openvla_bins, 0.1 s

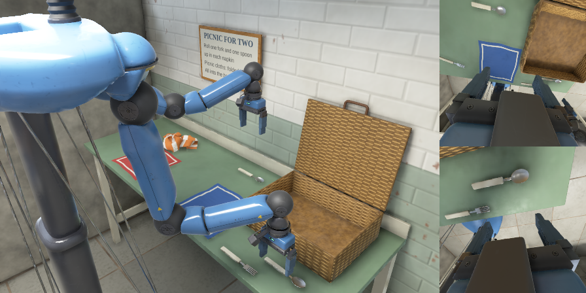R 175 357 1062, 3 88 47, 66 34 -67, 94. L 131 -78 1368, 3 88 47, 66 34 -67, 94. Base. Camera 1772, -3 -88 -47

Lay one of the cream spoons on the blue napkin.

128 134 132 128 128 128 255 128 134 132 128 128 128 255 128 128 128
